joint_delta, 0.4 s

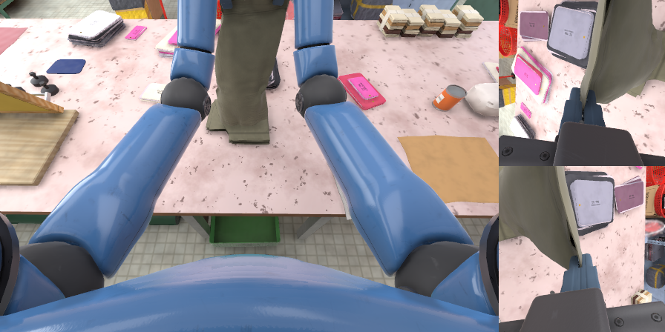R joints -11 75 68 1 -107 -83, 780 -80 536, 57 13 -82, 82 3 57, 3. L joints -13 74 68 -3 -106 -78, 778 63 531, 57 -8 -81, -82 -3 -57, 7. Torso joints 635. Base. Head 0 60. Camera 98 0 795, 50 0 -87, 0 -100 0

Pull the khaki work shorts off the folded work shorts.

R500491503499504500497 L500489507500504500493 T522 B500500500 E499500
